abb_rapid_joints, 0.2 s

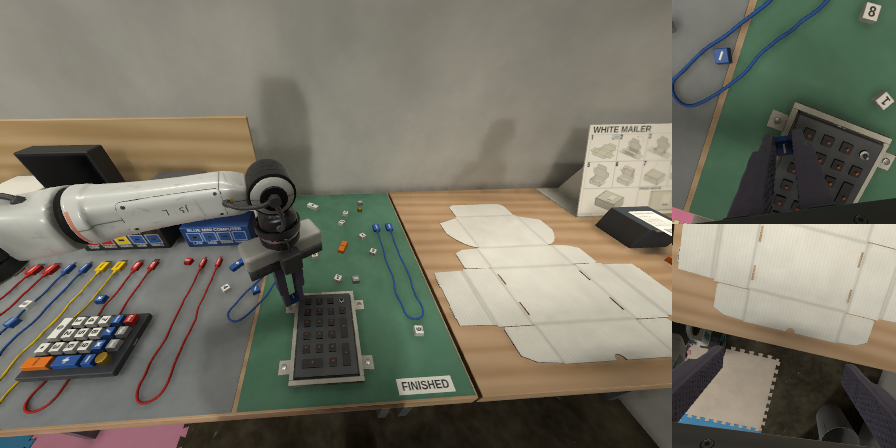R joints 33 126 -26 97 121 -98 -9, 257 -561 272, 0 0 -100, 0 -100 0, 128. L joints 92 19 -92 96 -88 88 -78, 435 39 62, -1 0 -100, 42 -91 0, 18. Torso joints 295. Base. Head -8 39. Camera 155 -12 475, 77 -11 -63, -14 -99 0
T_ROB_R: MoveAbsJ [33.1,126.3,-25.6,96.6,121.4,-98.2,-9.4], vmax, fine, tool0;
T_ROB_R: g_MoveTo 128.0;
T_ROB_L: MoveAbsJ [92.1,19.4,-92.3,96.4,-87.9,88.4,-78.4], vmax, fine, tool0;
T_ROB_L: g_MoveTo 17.7;
Set_torso [294.8];
Set_base [0.0,0.0,0.0];
Set_head [-8.3,39.1];

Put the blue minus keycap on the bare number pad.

T_ROB_R: MoveAbsJ [33.2,126.3,-25.7,96.8,121.4,-98.1,-9.3], vmax, fine, tool0;
T_ROB_L: MoveAbsJ [92.8,11.1,-92.3,92.6,-87.4,88.1,-46.8], vmax, fine, tool0;
T_ROB_L: g_MoveTo 0.1;
Set_torso [295.7];
